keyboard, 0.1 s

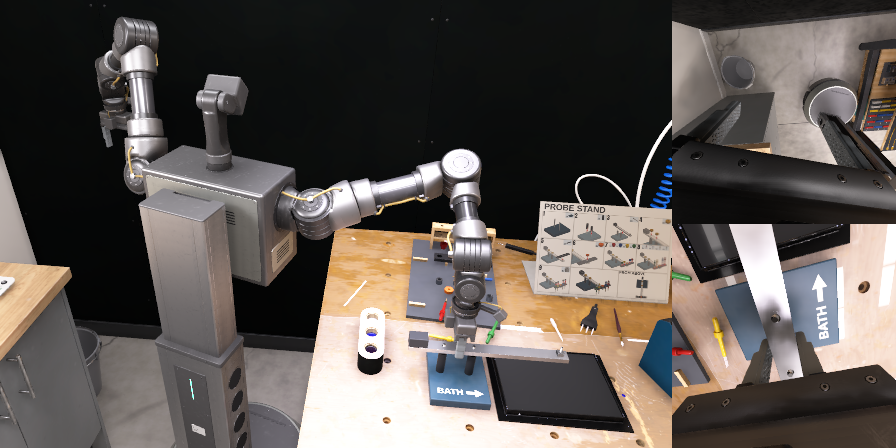R 337 973 1022, 1 100 0, -9 0 -100, 32. L -713 738 1725, 0 100 0, 92 0 -39, 110. Base. Camera 1083, 1 51 86, 100 -2 0

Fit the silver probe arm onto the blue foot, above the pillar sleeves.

R> d1 w1 x10
